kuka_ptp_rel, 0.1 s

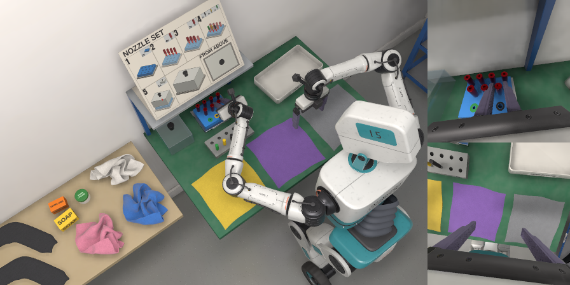R joints 128 16 -92 92 -53 97 -103, 371 -24 175, 0 0 -100, 0 -100 0, 128. L joints 82 34 -72 84 44 -69 52, 723 191 66, 77 0 -64, 0 -100 0, 25. Torso joints 195. Base. Camera -244 720 1763, 42 -20 -88, -58 -81 -9

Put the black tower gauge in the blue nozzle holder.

L: PTP_REL {A1 0.40, A2 0.21, A3 0.28, A4 0.48, A5 0.38, A6 -0.65, A7 -0.12}
